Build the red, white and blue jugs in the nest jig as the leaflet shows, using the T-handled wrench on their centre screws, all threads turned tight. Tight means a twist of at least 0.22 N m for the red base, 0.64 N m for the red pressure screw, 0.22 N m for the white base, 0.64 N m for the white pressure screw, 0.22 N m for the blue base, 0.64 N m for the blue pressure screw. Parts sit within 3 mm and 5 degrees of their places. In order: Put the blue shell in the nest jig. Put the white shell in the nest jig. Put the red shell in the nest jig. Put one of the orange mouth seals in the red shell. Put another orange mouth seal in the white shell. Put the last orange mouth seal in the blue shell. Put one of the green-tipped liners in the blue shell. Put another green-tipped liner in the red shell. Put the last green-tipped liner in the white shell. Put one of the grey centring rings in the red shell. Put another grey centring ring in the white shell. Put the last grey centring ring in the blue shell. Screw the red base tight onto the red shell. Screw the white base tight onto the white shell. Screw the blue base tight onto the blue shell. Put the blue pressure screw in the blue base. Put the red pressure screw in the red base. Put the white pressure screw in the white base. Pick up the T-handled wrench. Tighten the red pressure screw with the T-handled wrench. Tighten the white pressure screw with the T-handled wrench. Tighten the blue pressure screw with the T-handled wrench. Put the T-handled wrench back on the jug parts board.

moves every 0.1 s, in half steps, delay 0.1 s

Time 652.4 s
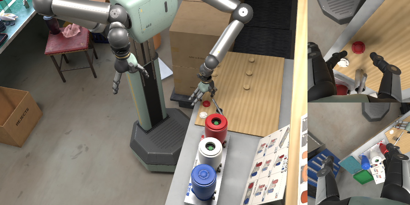C550 R450735475500600500578500563126t500425645i523574647m500574647r477574647e383654509 L539864553500600500593500537058t500538645i523401632m500463646r477398630e586744585

hold
L499500502
L499508502
L500518500
L500530500
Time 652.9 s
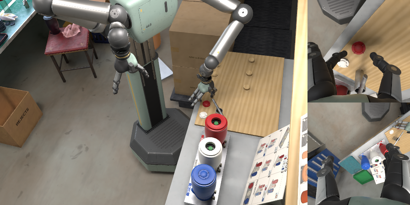C550 R450735475500600500578500563126t500425645i523574647m500574647r477574647e383654509 L539866553500600500593500537058t500538645i523401632m500463646r477398630e585745585

L498538499e488532505
L499536502e489536509
L502528501e493528510
L502518501e496518507
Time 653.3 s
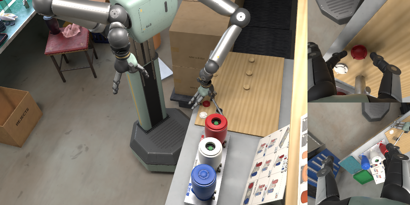C550 R450735475500600500578500563126t500425645i523574647m500574647r477574647e383654509 L539874552500600500593500537058t500538645i523401632m500463646r477398630e583752587

L499510502
L499504502
hold
hold
hold
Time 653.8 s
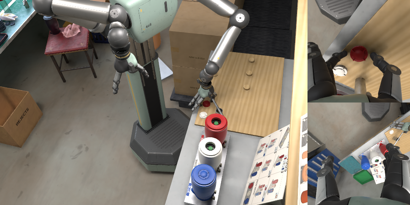C550 R450735475500600500578500563126t500425645i523574647m500574647r477574647e383654509 L539875552500600500593500537057t500539645i523401632m500464646r477398630e583753587

hold
Lm500499501
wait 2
L499502504t500497500i500496497m500503500
L498502506t500493500m500507500
L501502504t500490500m500510500
Lt500488500m500512500
Lt500498500m500502500
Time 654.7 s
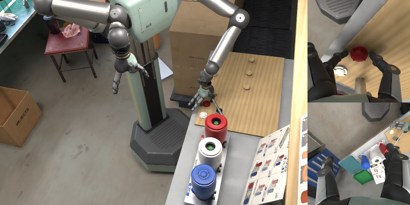C550 R450735475500600500578500563126t500425645i523574647m500574647r477574647e383654509 L539875552500600500593500537049t500535645i523398629m500468647r477398630e583753587

Lt500494499i500502502m500507499r500501501
Lt500491498i500506505m500512497r500504503
Lt500490498m500513497r500508506
Lt500489498i500506505m500512497
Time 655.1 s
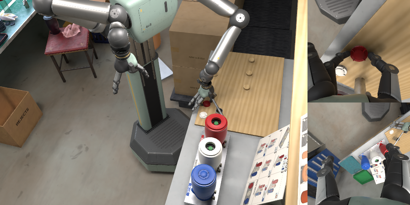C550 R450735475500600500578500563126t500425645i523574647m500574647r477574647e383654509 L539875552501600500593499537041t500532645i523401632m500473646r477401632e583753587

Li500506505r500506505
L497498503i500506505m500512497r500507504
L497488503i500507505r500507504
L499470502r500507504
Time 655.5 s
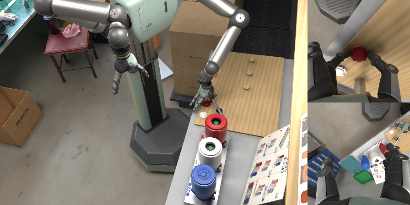C550 R450735475500600500578500563126t500425645i523574647m500574647r477574647e383654509 L539875552501600500593499537040t500531645i523407638m500473646r477410639e583753587

L500440500r500507504
L497414497
L494398487i500502501r500507504e518438489
L491390476e511434478
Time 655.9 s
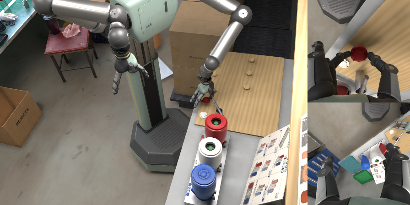C550 R450735475500600500578500563126t500425645i523574647m500574647r477574647e383654509 L538860552500600500593500537040t500531645i523411640m500473646r477417643e588743587

L491394455502502501500i500502501r500505502e500436466
L493402437i500503502e490442459
L497408424e483444455
L503414419e480444456
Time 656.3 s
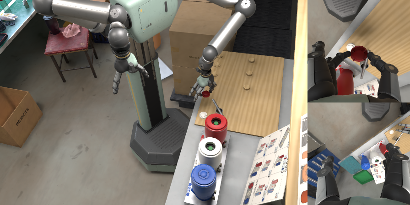C550 R450735475500600500578500563126t500425645i523574647m500574647r477574647e383654509 L537838540500600500593500536040t500531645i523414642m500473646r477423645e587730580

L508420414
L511426411i500499499
L515436402500502500500
Re506498495 L516450396e449448442
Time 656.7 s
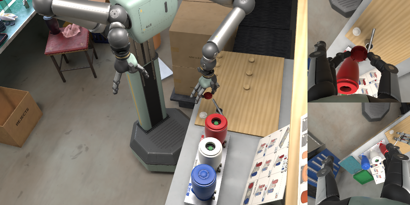C550 R450735475500600500578500563126t500425645i523574647m500574647r477574647e383654509 L538821520500600500593500536040t500531645i523415642m500473646r477423645e581720571

L516468390i500502501e438458436
L516482390499500497500e430482436
L516496398
L516506411i500503501
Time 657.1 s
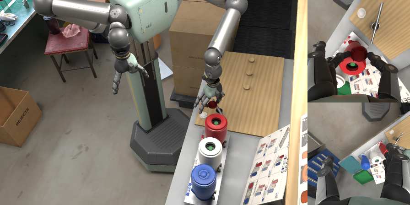C550 R450735474500600500578500563126t500425645i523574647m500574647r477574647e383654509 L541815496500600501594500535040t500531645i523416643m500473646r477423645e566714557

L511514432
L510514449
L508514469i500503501
L504512487498502499500
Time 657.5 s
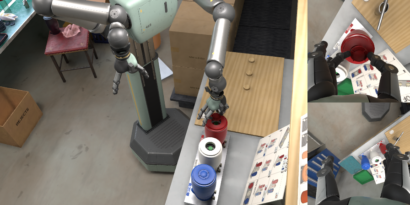C550 R450735474500600500578500563126t500425645i523574647m500574647r477574647e383654509 L544818482500600501593500536040t500531645i523419644m500473646r477423645e553719550

L501504498
hold
hold
hold
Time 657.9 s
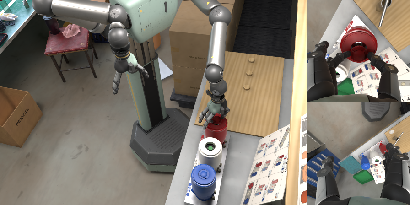C550 R450735475500600500578500563126t500425645i523574647m500574647r477574647e383654509 L544819480500600500594500535040t500531645i523421645m500473646r477423645e552720549

hold
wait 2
L500500506
L498504508
L495506509
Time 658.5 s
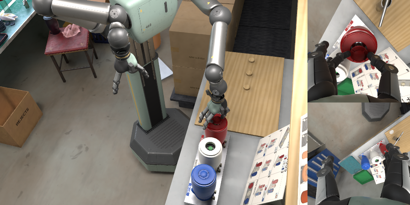C550 R450735475500600500578500563126t500425645i523574647m500574647r477574647e383654509 L544820481500600500594500535040t500531645i523421645m500473646r477423645e553720549

L497506510
L498506508
L500506506
L501506504
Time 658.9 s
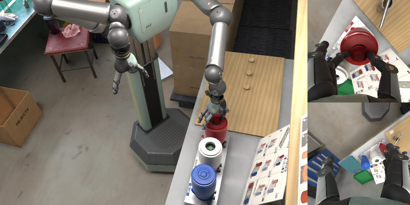C550 R450735475500600500578500563126t500425645i523574647m500574647r477574647e383654509 L543822481500600500594500535040t500531645i523421645m500473646r477423645e553721550

L501506504
L501498504
hold
L501498503
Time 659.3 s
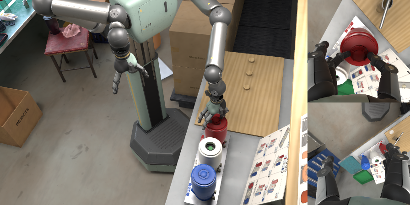C550 R450735475500600500578500563126t500425645i523574647m500574647r477574647e383654509 L543822482500600500594500535040t500531645i523421645m500472646r477423645e553721550

hold
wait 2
Lt500495499m500507499
L501496504t500499500m500501500
Lt500501500m500499500
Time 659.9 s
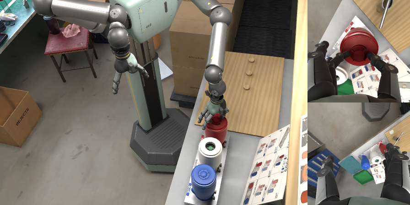C550 R450735475500600500578500563126t500425645i523574647m500574647r477574647e383654509 L543822481500600500594500535041t500531645i523421645m500472646r477423645e553721550

Lt500501500
Lt500501500m500500499
Lt500502500m500499500
Lt500505500i500498499m500495500r500498499
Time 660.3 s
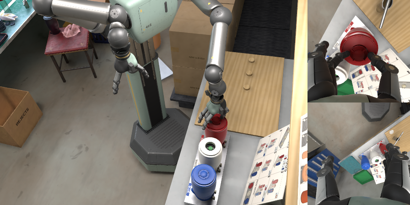C550 R450735475500600500578500563126t500425645i523574647m500574647r477574647e383654509 L543822481500600500594500535044t500532645i523421645m500470646r477423645e553721550

Lt500507500i500488494m500493500r500488494
Li500486492r500483491
Lt500503500i500486492r500486492
Li500487491r500487491
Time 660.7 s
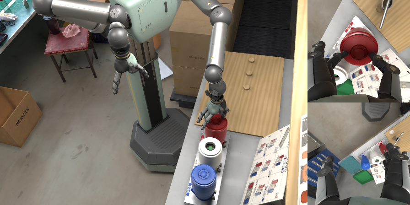C550 R450735475500600500578500563126t500425645i523574647m500574647r477574647e383654509 L543822481500600500594500535056t500538645i523410639m500464646r477410639e553721550

Li500490492r500490492
hold
Li500497497r500496496
L501496504i500497498r500498498
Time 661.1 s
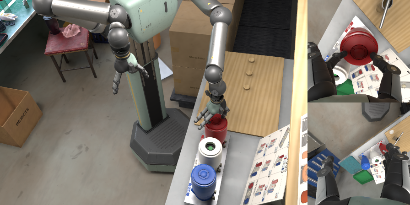C550 R450735475500600500578500563126t500425645i523574647m500574647r477574647e383654509 L543822481500600500594500535057t500538645i523401633m500463646r477399631e553721550

L501488504
L500478506i500496496
L496472520500498500500i500498498
L490468539500496500500
